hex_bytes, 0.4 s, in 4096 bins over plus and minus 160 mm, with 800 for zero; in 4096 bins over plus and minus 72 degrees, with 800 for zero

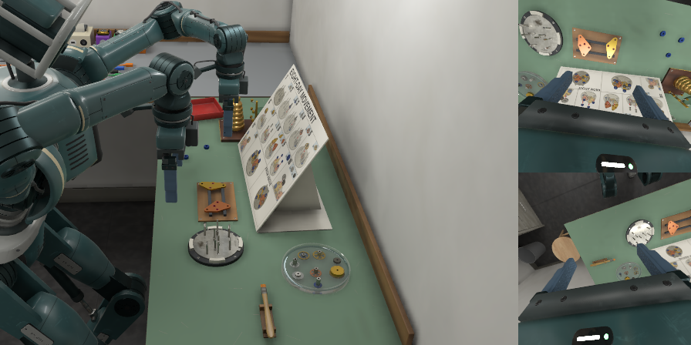R -126 631 935, 0 100 0, -3 0 100, 110. L -40 709 1316, 0 100 0, -3 0 100, 110. Base. Camera 935, 3 55 84, 100 -5 0

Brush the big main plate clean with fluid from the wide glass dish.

800800800800800800000800800800800800800000BBA95E818
